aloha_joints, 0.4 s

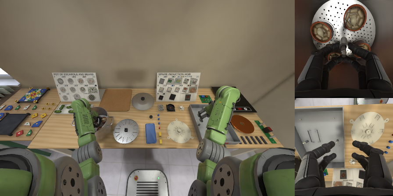R joints 30 -12 79 46 120 147 0, 455 -411 202, 0 0 -100, 0 100 0, 43, tips 18 -30 146, 18 30 146, -18 30 146, -18 -30 146. L joints 29 -8 61 45 139 122 -92, 470 407 86, 1 -2 -100, 93 -36 1, 15, tips 19 15 146, 18 -16 147, -18 -5 143, -18 5 143. Torso joints 842. Base. Head 0 49. Camera 111 0 826, 65 0 -76, 0 -100 0
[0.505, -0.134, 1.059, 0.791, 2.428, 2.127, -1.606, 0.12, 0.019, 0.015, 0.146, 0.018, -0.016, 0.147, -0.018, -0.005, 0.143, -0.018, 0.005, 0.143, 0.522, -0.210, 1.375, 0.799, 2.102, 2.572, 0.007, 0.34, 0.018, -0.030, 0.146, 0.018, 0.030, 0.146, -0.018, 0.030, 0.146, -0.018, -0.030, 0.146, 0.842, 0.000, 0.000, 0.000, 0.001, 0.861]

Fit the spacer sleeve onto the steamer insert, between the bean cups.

[0.505, -0.133, 1.044, 0.796, 2.441, 2.106, -1.593, 0.14, 0.019, 0.016, 0.146, 0.018, -0.017, 0.147, -0.018, -0.006, 0.143, -0.018, 0.006, 0.143, 0.522, -0.210, 1.375, 0.799, 2.102, 2.572, 0.007, 0.35, 0.018, -0.030, 0.146, 0.018, 0.030, 0.146, -0.018, 0.030, 0.146, -0.018, -0.030, 0.146, 0.842, 0.000, 0.000, 0.000, -0.002, 0.861]
